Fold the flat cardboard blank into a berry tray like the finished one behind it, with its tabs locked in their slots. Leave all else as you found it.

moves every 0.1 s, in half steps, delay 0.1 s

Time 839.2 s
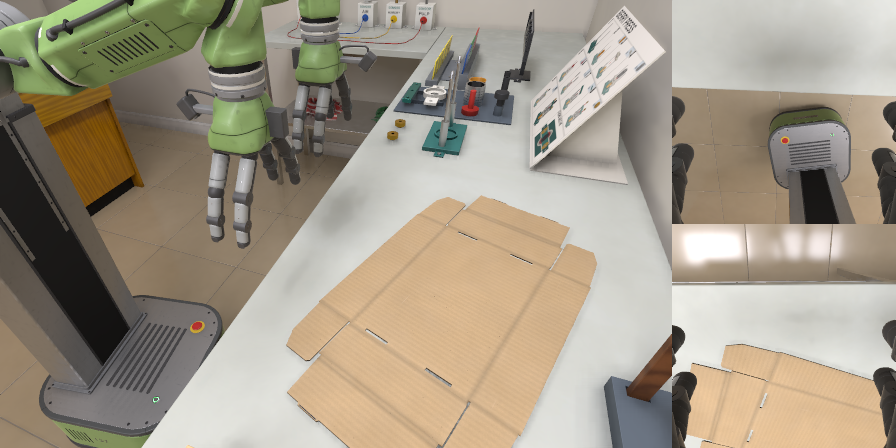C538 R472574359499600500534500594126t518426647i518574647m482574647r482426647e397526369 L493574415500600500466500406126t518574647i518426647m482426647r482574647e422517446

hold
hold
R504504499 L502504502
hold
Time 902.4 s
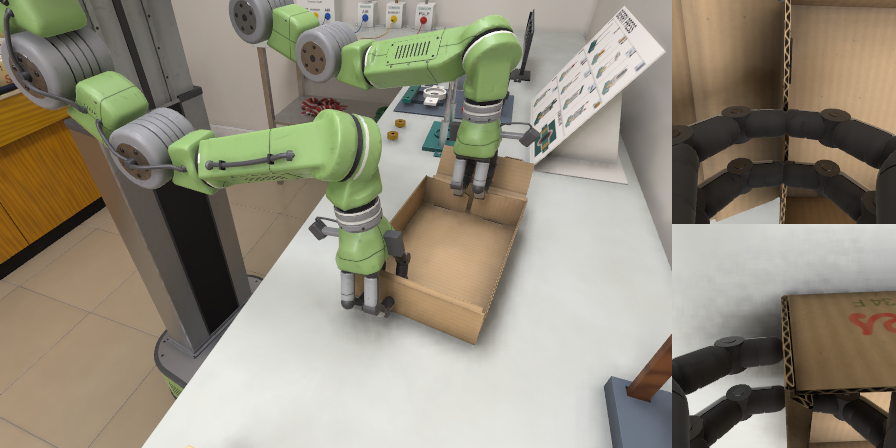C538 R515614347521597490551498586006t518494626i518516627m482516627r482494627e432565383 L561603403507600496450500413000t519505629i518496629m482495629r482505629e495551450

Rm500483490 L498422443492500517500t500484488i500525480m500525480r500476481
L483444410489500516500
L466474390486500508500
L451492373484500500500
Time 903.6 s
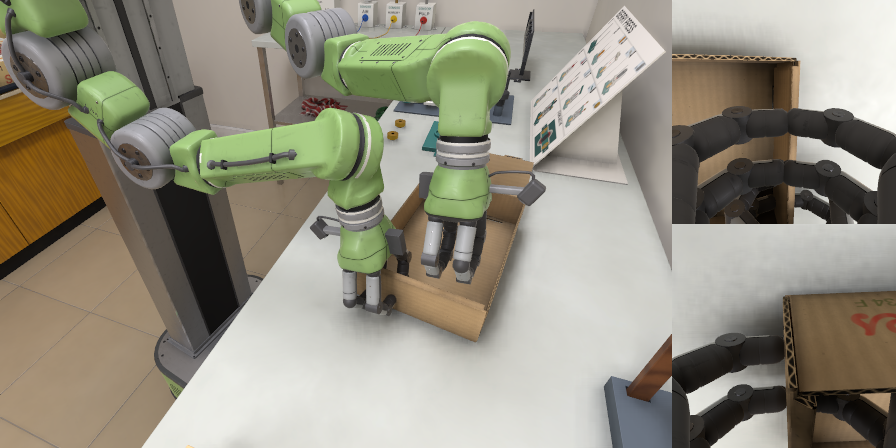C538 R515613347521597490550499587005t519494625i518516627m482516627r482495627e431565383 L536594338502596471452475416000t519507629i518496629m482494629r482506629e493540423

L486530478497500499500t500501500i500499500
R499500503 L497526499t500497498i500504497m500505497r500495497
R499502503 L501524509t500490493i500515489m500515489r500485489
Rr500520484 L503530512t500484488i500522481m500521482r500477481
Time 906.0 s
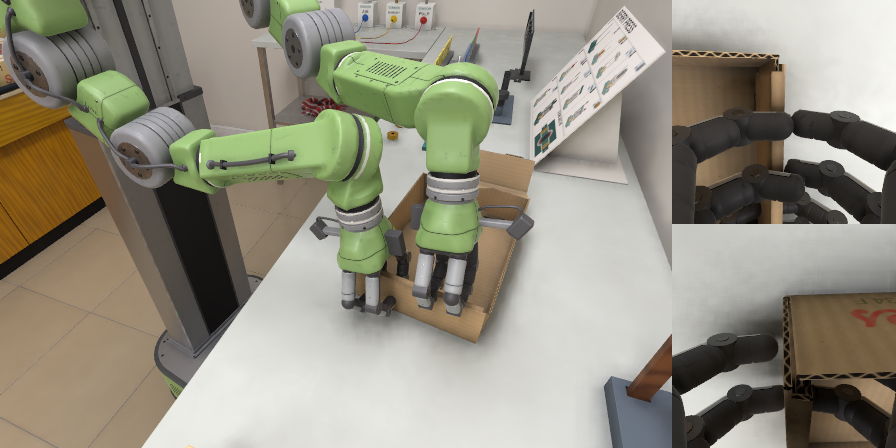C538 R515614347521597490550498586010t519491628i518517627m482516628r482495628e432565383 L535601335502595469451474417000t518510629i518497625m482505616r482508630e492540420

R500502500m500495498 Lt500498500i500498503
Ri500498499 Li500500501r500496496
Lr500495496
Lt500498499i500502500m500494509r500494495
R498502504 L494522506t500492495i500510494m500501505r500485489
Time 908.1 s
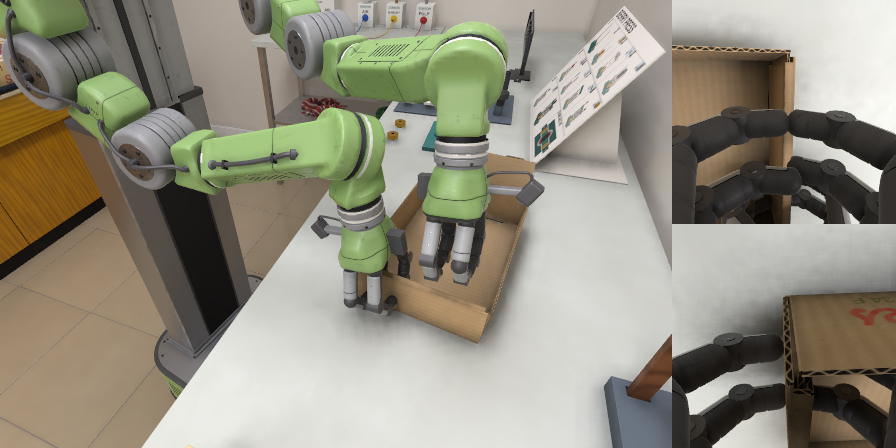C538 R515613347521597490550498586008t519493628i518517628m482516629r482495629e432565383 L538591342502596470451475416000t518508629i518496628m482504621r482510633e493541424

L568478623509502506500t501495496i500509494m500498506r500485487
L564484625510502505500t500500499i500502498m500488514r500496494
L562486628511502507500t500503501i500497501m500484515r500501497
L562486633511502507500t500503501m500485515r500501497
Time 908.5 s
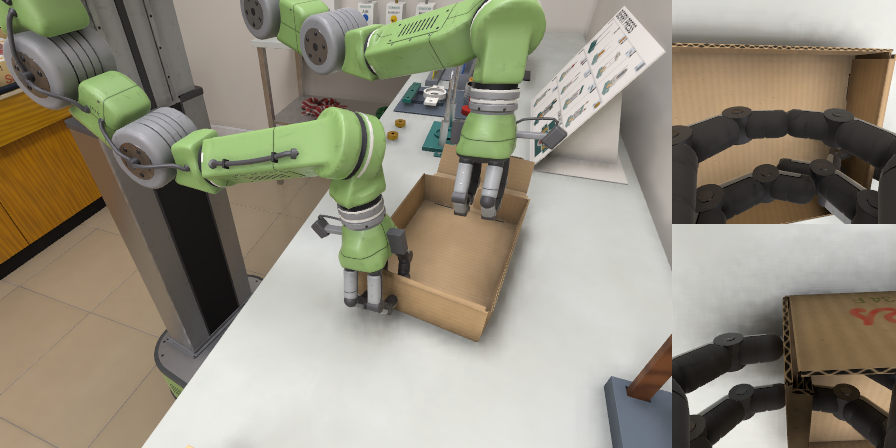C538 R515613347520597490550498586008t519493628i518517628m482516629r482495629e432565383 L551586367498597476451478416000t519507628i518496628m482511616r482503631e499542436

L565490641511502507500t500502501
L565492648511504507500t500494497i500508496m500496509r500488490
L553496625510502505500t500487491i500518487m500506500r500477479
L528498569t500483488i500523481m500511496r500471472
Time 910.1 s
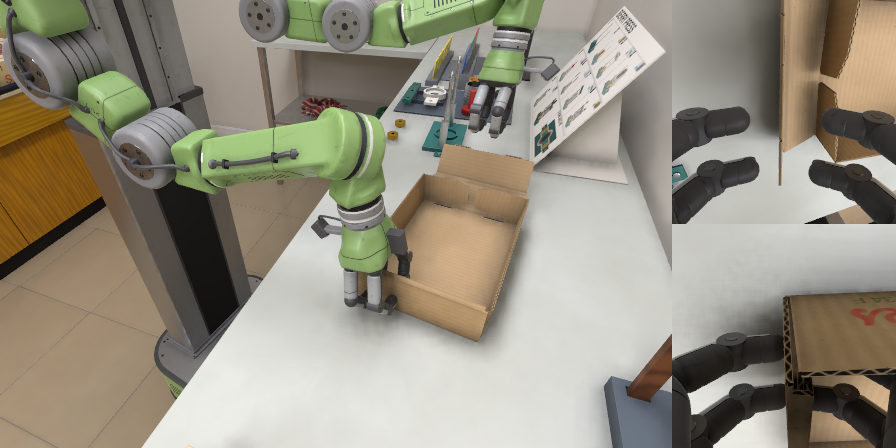C538 R515613347520597490550498586005t519495627i518516628m482516628r482495629e432565383 L571585428486596474452471417041t519529632i518472631m482476631r482525630e506540465

L509572546485500509500i500502500r500500501
L501580513491500505500t500498500
L495572496
L487554482502500499500
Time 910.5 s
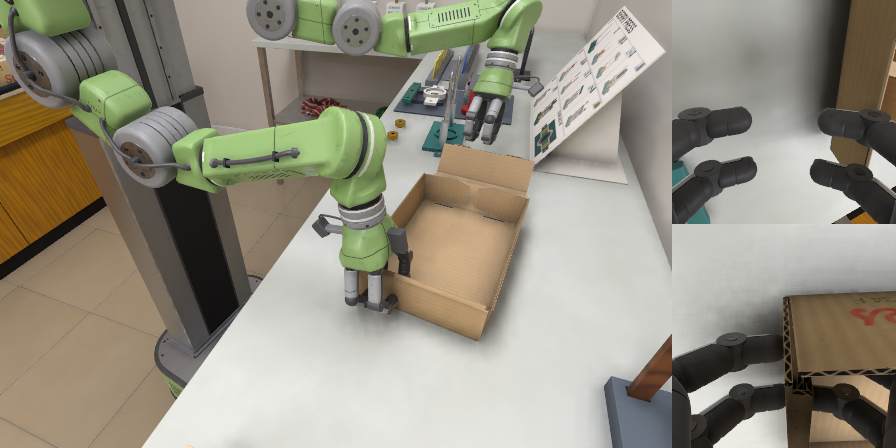C538 R515613348520597490550499586005t519495627i518516628m482516628r482495629e432565383 L573599440479591463455458421037t519527631i518473631m482475631r482525630e509545472

L476534465505500497500i500501500m500500499
L474514450507500496500t500499500
L476498442i500501500
L485484437
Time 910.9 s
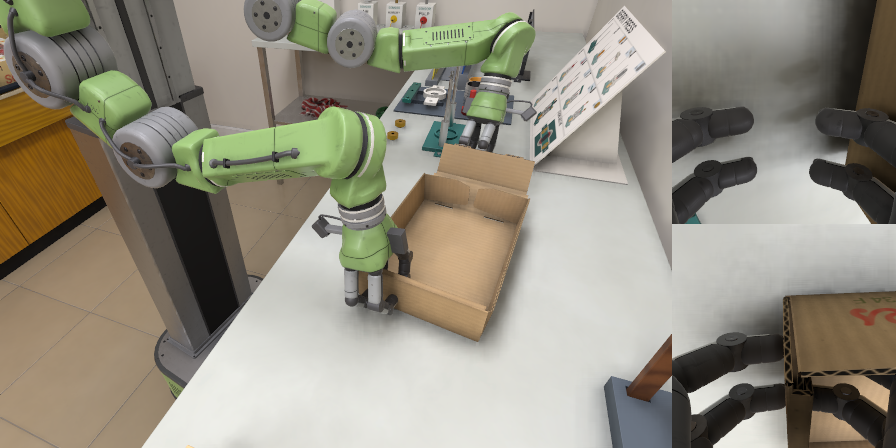C538 R515613347520597490550499586005t519495627i518516628m482516628r482495629e432565383 L570607434480592466455460420035t519526631i518474631m482475631r482525630e506550469

L493478434
L499478433497500499500
Rr500522483 L500480432497500502500
L499482433497500502500
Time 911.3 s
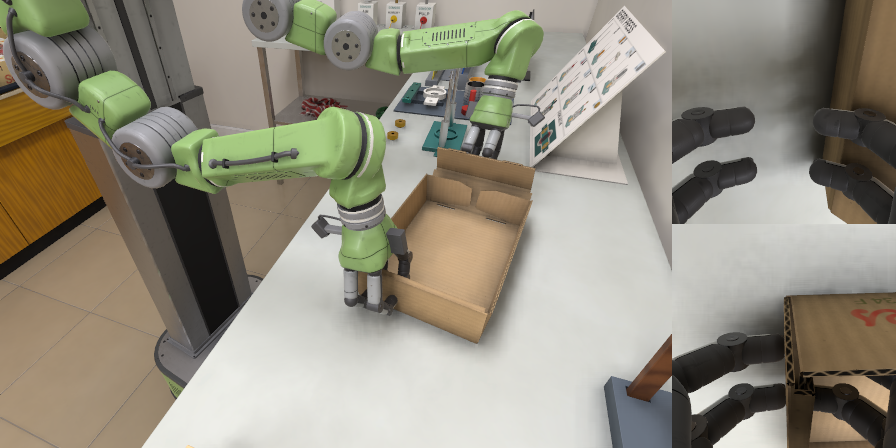C538 R515613347520597490551499586005t519495627i518516628m482516628r482495629e432565383 L568604420480592466454460420033t519524631i518475631m482475630r482525630e507549464

L498482436t499501500
L497486441497500499500t499502500
L500488446
L499492452500500500500
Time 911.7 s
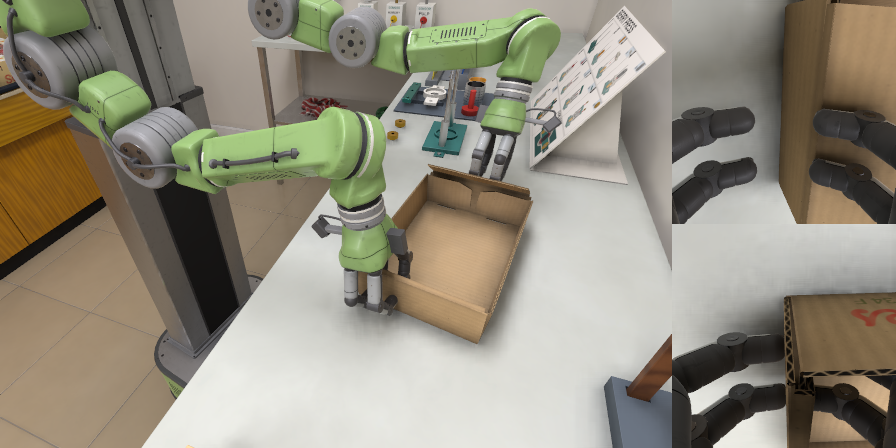C538 R515613347520597490551498586005t519495627i518516628m482516628r482495629e432565383 L569600407479591464455458421034t518524630i518475631m482475630r482524630e510546458

L499494456503500498500
L497506464505498497500r500502501
L495520477509500495500
Rt500507495 L493532488512500493500t500501501r500502502
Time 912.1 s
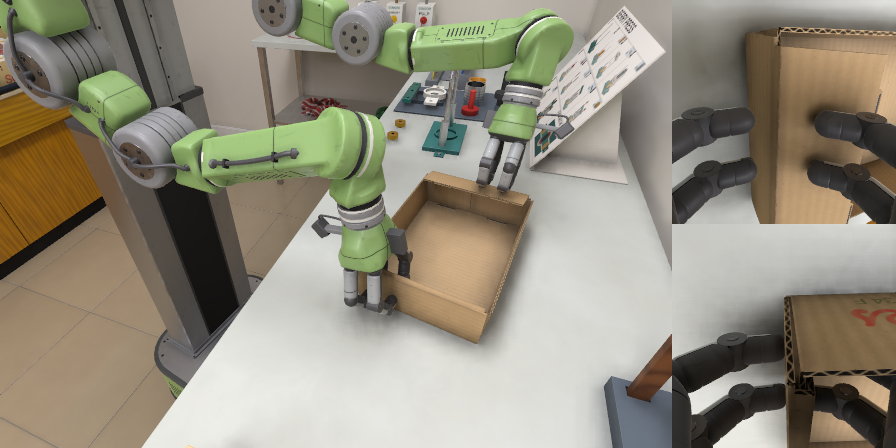C538 R515613347520597490551498586005t519495627i518516628m482516628r482495629e432565383 L569600398480592466455460420034t518525630i518475631m482475630r482524630e511544452

Rm500481488 L494544494515500491500r500502502
L495550499522500486500r500502502
L495544499529500482500t501500501
L496528500529500482500
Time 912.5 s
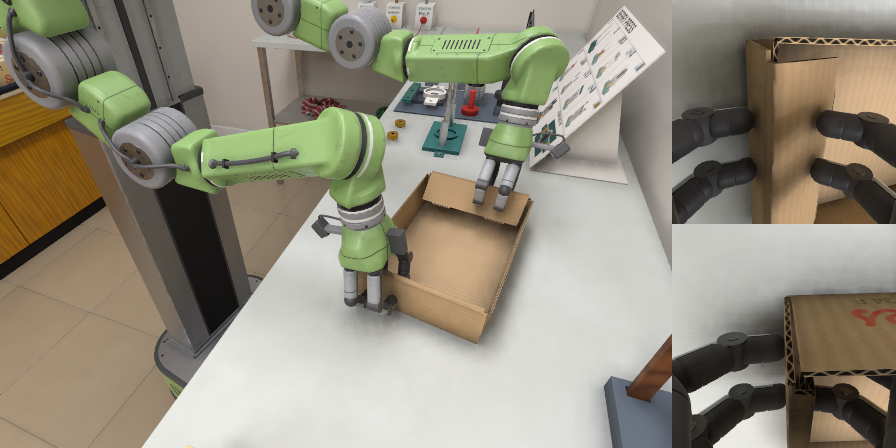C538 R515613347520597490551498586005t519495627i518516628m482516628r482495629e432565383 L568607396485596476452472417036t518526630i518475631m482475630r482526631e510545449

L498512501t501499501m500501500r500499499
Lt500498501
hold
Lt500498500
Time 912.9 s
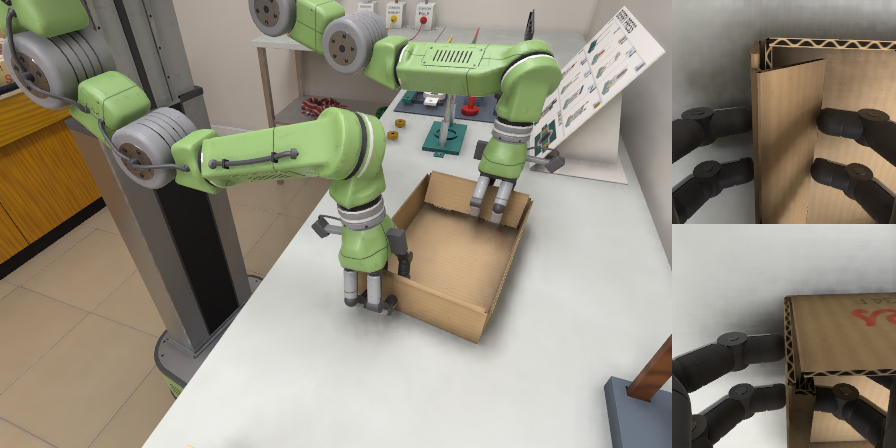C538 R515613347520597490551498586005t519495627i518516628m482516628r482495629e432565383 L568611396493599488451486414036t519526631i518475631m482475630r482526631e508546445

hold
hold
R495498503 Lt500498499
hold
Ri500484490
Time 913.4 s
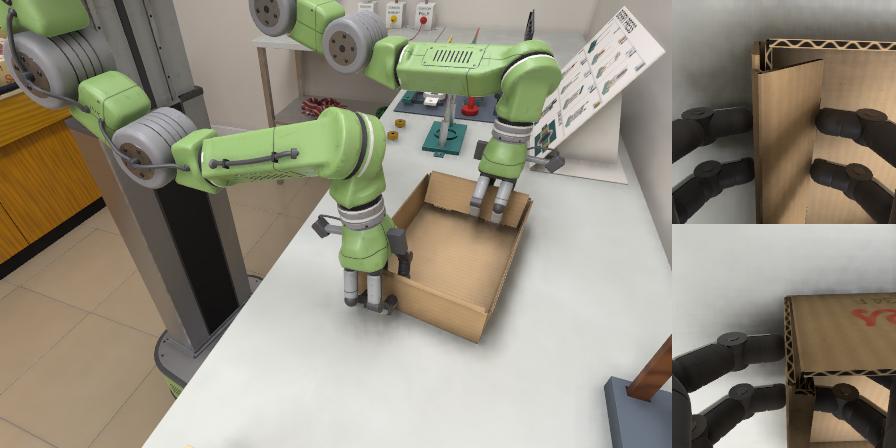C538 R515613347520597490551498586005t519495627i518516628m482516628r482495629e432565383 L568611396493599488450486414035t519526631i518475631m482475630r482525631e507546445

hold
hold
Rt500504498i500490495m500488494r500514491 L500500504505500497500t500500499i500505500r500495500
Rt500501499i500498499m500497499r500503498 L504502507509500495500
R497498499t500499500i500501500m500501500r500499500 L507504507510502494500i500505500r500495500
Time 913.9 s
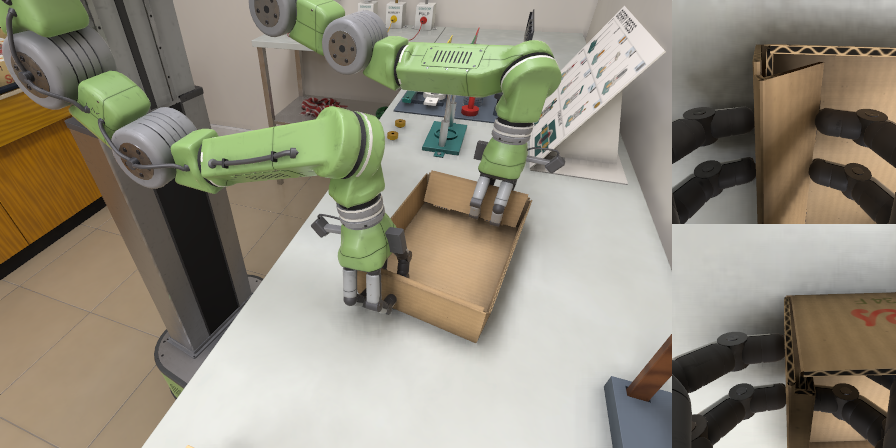C538 R515613348520597490551498586005t519495627i518516628m482516629r482495629e432565383 L569612397494599490450489414033t519525631i518477631m482475631r482524631e507546445

Rt500498500 L510506508510502494500i500505500r500500499
Rt500497500i500502500m500502500r500498500 L510504508510502494500i500505500
R497496499t500497500i500502500m500502500r500497500 L508504509510502494500i500505500
R496480498t500489502i500507500m500507500r500489500 L504504507i500505500
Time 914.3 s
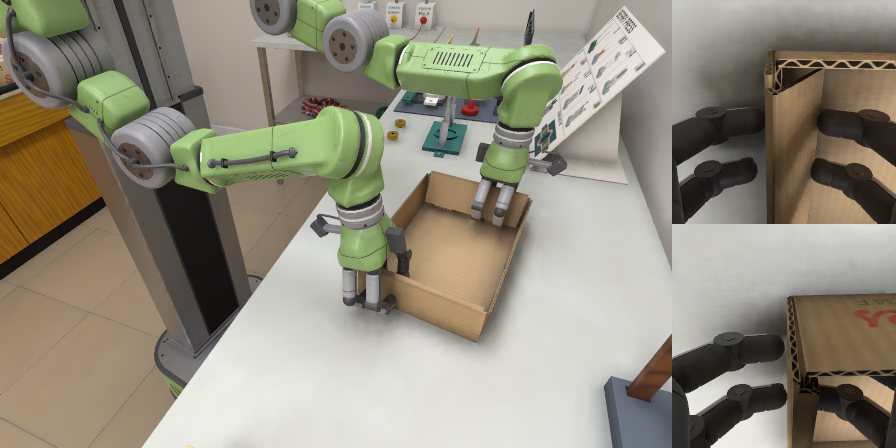C538 R515613348520597490550498586011t519492627i518519629m482519629r482494630e432565383 L571612398498600497449496414028t519527630i518483631m482475631r482526631e508544443

R495460496t500485503i500513501m500513501r500482501 L500504504i500505500r500499500
R495440496t500486503i500514501m500514501 Lt500495499i500505497m500505498r500495498
R496432498i500509501m500509500 Lt500488496i500515491m500516493r500483493
R497430499i500501501m500501500 Lt500481491i500524483m500525486r500474485
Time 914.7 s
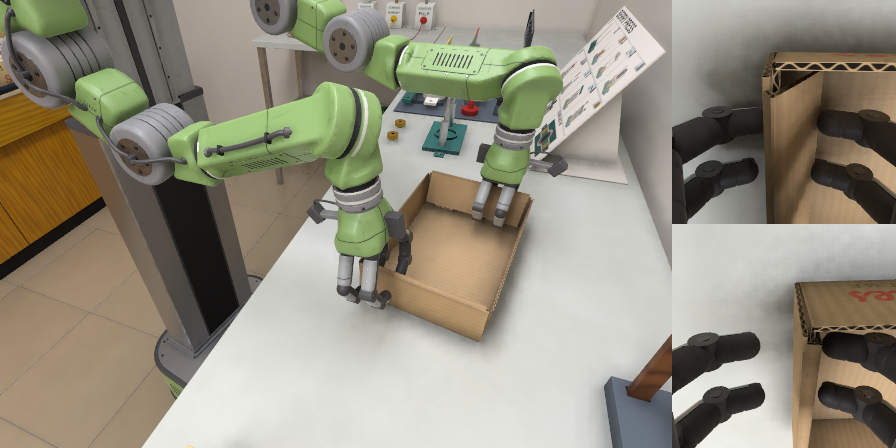C538 R514604347521597490550498586038t519478630i518532630m482532630r482478631e432563382 L571613399499600499448499414025t519526630i518485631m482477630r482525630e508544443

R500436500t499498500i500496500m500495500 Lt500480490i500527480m500524485r500473483
R498458501i500494501m500493501 Li500524484m500516492r500477485
Ri500494500m500494500 L498498501t499487493i500517491m500508499r500480487
Ri500495500m500496500 Li500515494m500505502
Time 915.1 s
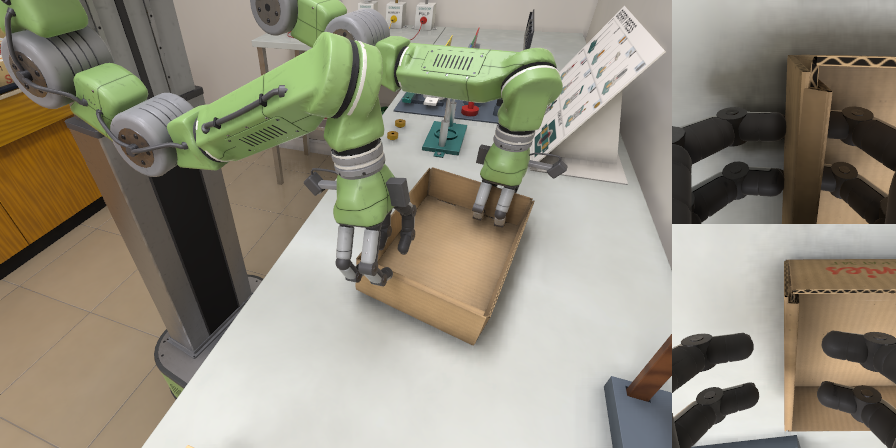C538 R514594346521597490550498586039t518475631i518529631m482528631r482475631e434559381 L571613399499600499448499414007t519517628i518494624m482493621r482516628e508544443

Li500515493m500505501
Lm500507498
Lt501489492m500509496
L497496502
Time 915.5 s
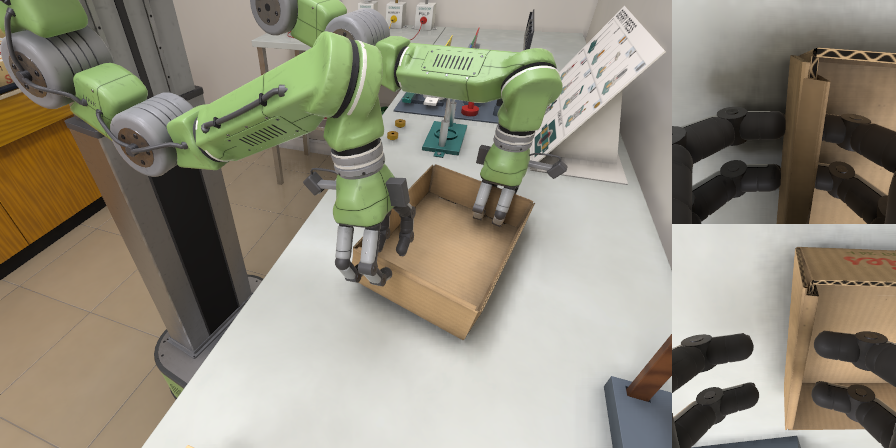C538 R514594346520597490550498586035t518475631i518526630m482526630r482475631e434559381 L571614399499600499448499414007t517516629i518494625m482492624r482514628e508544443

R498498501
hold
hold
R504472510t500503500i500495500m500495500r500505500
R510448520
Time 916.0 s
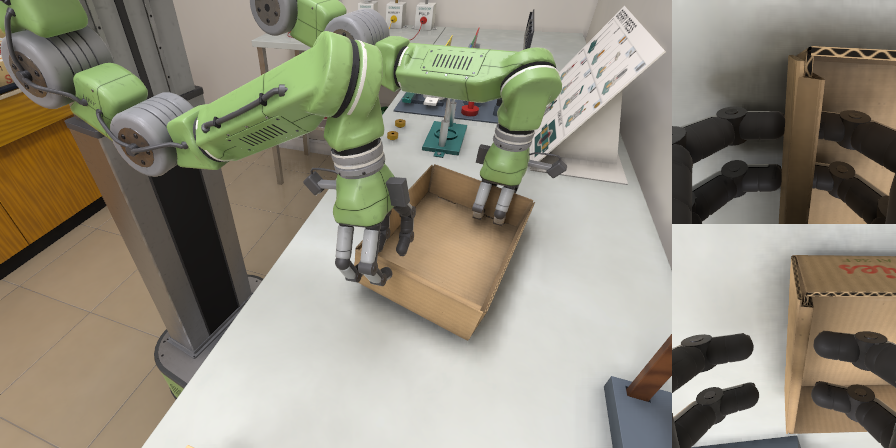C538 R514594346520597490550498586035t518475631i518526630m482525630r482475631e434559381 L571613399499600499448499414006t519516628i518493626m482492624r482514628e508544443

R517454532506496499500t500503500i500495500m500495500r500505500 Lt500489491i500515492r500482486
R522480548515492498500t500503500i500495500m500495500r500505500 L496496500500498500500
R531498570520488495500t500503500i500495500m500495500r500505500 L481496493500494500500
R539502591524486493500t500503500i500495500m500495500r500505500 L467498480498488501500
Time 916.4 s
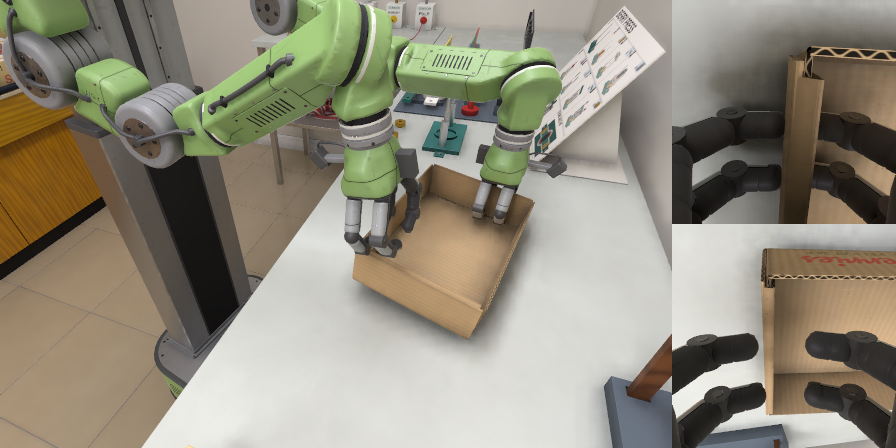C538 R518586353521598495548494587026t518478631i518520630m482520630r482481631e438555381 L571613399499600500449499414006t518516628i518493626m482492624r482514628e508544443

R541504606525484492500t500503500i500495500m500495500r500505500 L457500475498484501500i500515493
R543504612525484492500t500504500i500495500m500495500r500505500 L456498473500484500500
R540506607525486492500t500504500i500495500m500495500r500505500 L454498474500484500500
R536508597524486493500t500504500i500495500m500495500r500505500 L457498475500484500500
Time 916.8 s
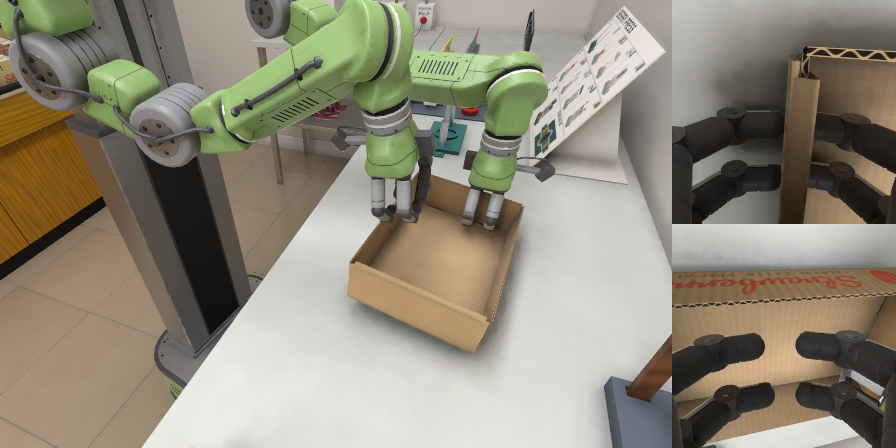C538 R527587374526596514538477590016t518482631i518514630m482514630r482486631e442557384 L564613394499600499457499410006t518515628i518493626m482492624r482514628e503547442

R529512586516490495500t500504500i500495500m500495500r500505500 L458498474498484501500
R523518573t500504500i500495500m500495500r500505500 L461498475498486501500
R516522553t500505500i500495500m500495500r500505500 L472498484i500514494m500509495
R510522536t500505500i500495500m500495500r500504500
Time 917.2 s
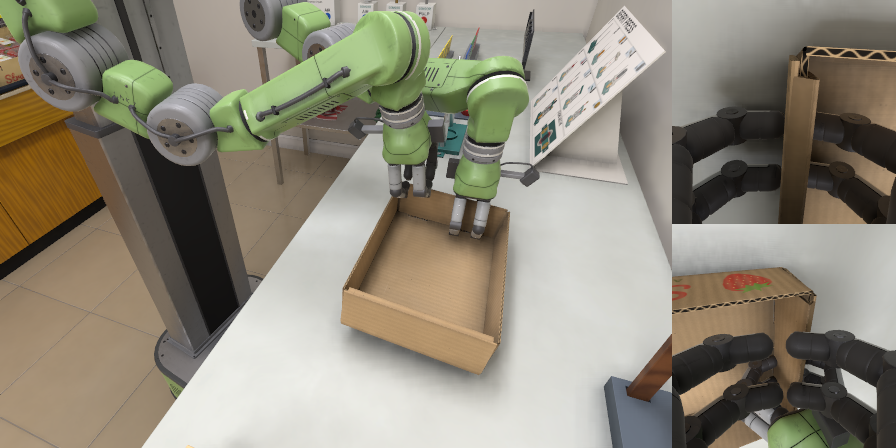C538 R533590392527593526531467589005t518487631i518509631m482509631r482492631e445558388 L556613388500600499468499405006t518515628i518493626m482492625r482514628e498550441

R504522518t500505500i500497500
R500522507t500505500 Lt500489491
R498520501t500500499m500498499 L500500500r500482485
R497520499t500504497i500491495m500491494r500510494 Lt500490492i500515492m500509494
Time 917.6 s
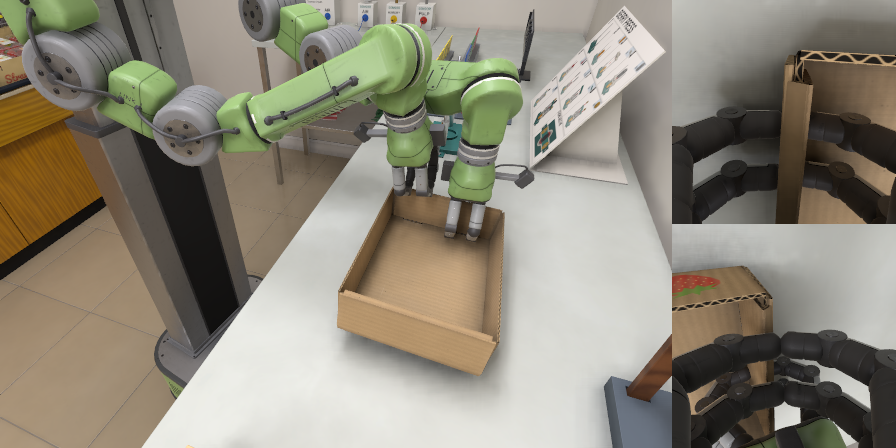C538 R535594397527593526531466589000t518493631i518506631m482506632r482493632e445560389 L554614388500600499468499405006t518515627i518493627m482492625r482514628e497550441

R496520498t500510493i500482487m500481487r500519486 L497498499m500510493
R496522498t500516489i500474479m500474478r500527478 Lt500491494
R496524498t500512492i500479484m500478483r500522483
R496524498t500507495i500485490m500484489r500516488
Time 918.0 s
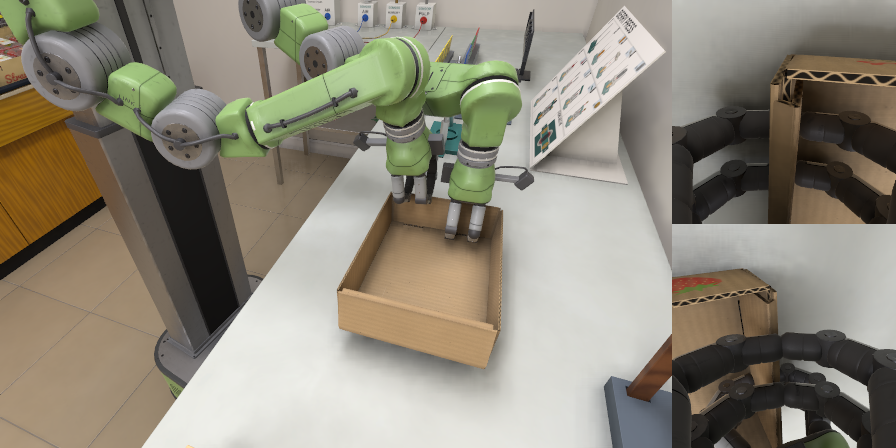C538 R535598396527593526531466589000t518494629i518504630m482505630r482495631e444561389 L554614388500600499468499405005t518514625i518493627m482492626r482513629e497551441

R495528496t500502498i500491495m500491493r500510493
R494536494t500498502i500497500m500497498r500503498
R494540494t500500501i500493498m500493495r500507495
R493544493t500498503i500495501m500496497r500504497
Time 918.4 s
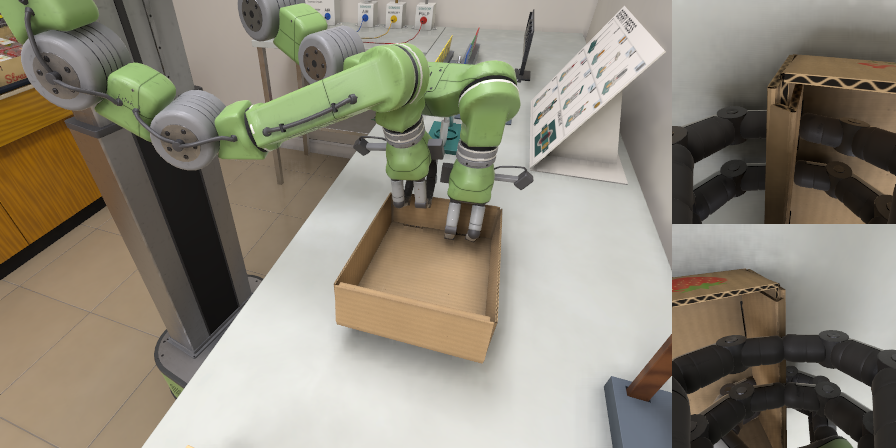C538 R535600396527592526531466589000t518495626i518506627m482506630r482495630e444561389 L554614388501600498468499405005t518514625i518493627m482492626r482513629e497551441

Rt500498504m500495498 Lt501492495m499511492
Rr500505498 L498490501
R492540498t500498505i500492502m500494498 Lr499483484
Rt500499505 Li499515492
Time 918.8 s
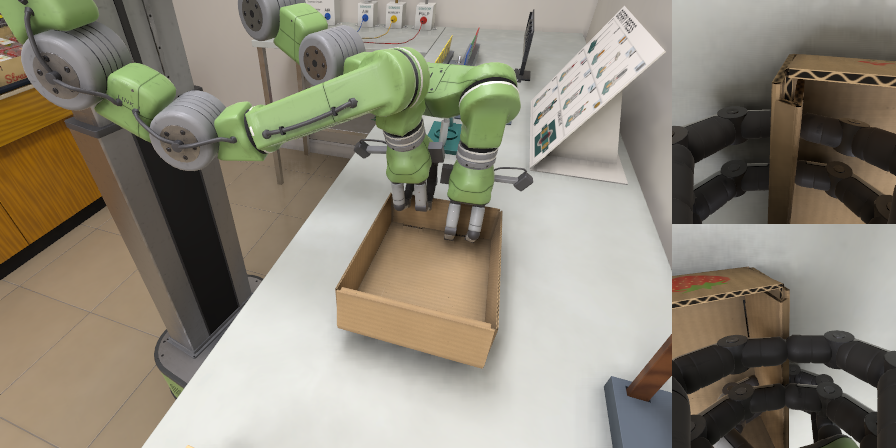C538 R535600395528592527531465588000t518496624i518508626m482506629r482495629e444561389 L554615388500600499469499405005t518514626i518494628m482492625r482513629e497551441

Ri500491502r500506498
R490540495t500498505r500505498 Li499515492
R489540490t500499505m500493498r500506498 Lm499511491r499483483
R488538488 Lm499510491r499483483
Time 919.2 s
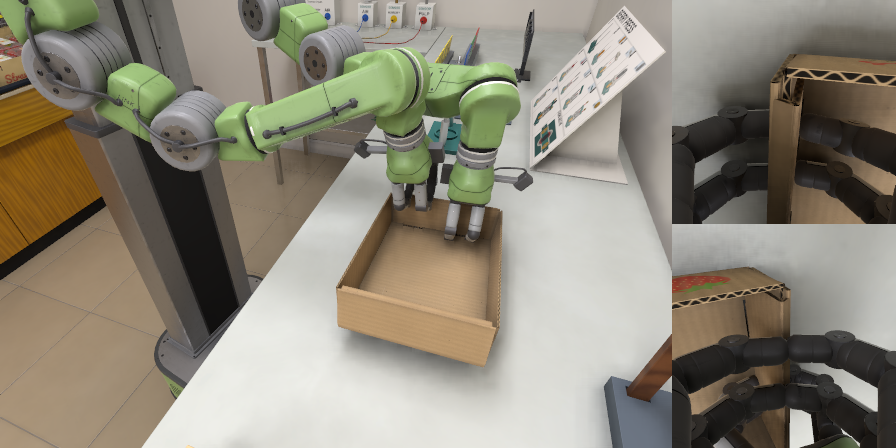C538 R535600395527592527531465588000t518496624i518509626m482506629r482495630e444562389 L554615388500600499469499405005t518514626i518494628m482492625r482513629e497551441

R488538488 Li499514492m499510492r499483483
R488538488
R489538490 L497488499499500503500
hold
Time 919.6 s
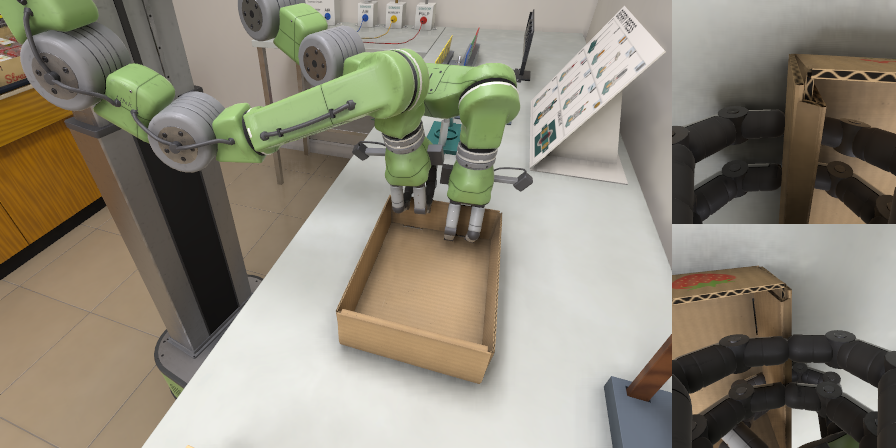C538 R535600393527592527531465588000t518496625i518509627m482506630r482495631e444562388 L554615388501600499469499405005t518515626i518494627m482493625r482513629e497551440

hold
Lt501495497i499508497m499505496r499486486
Lt501498499i499504500m499501498r499490489
Lt501500501i499501502m499498500r499492491
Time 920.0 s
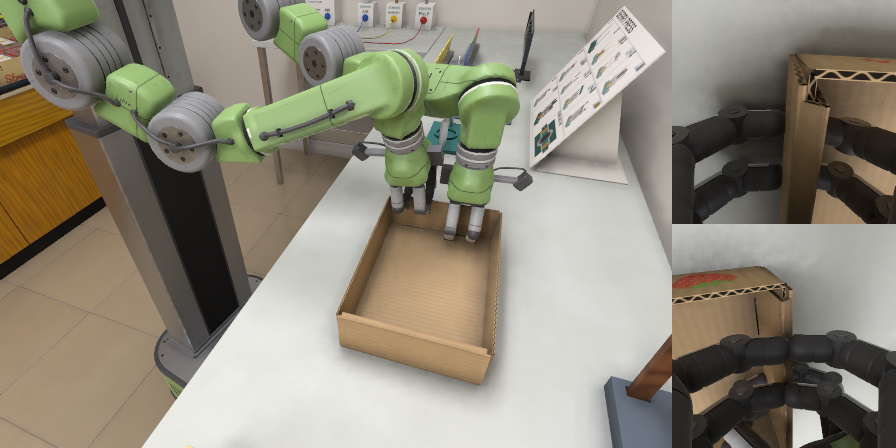C538 R534600393527592527531465588000t518497625i518509627m482506630r482495631e444562388 L554615388501600499469500405005t518515626i518494628m482493625r482514629e497551440

Lt500501501i499499501m499496501r499494492
L500490500t500502501i499499500m499495502r499496493
Li500504494r500501500
R491536496 Lt500493500i500512494m500505501r500493501
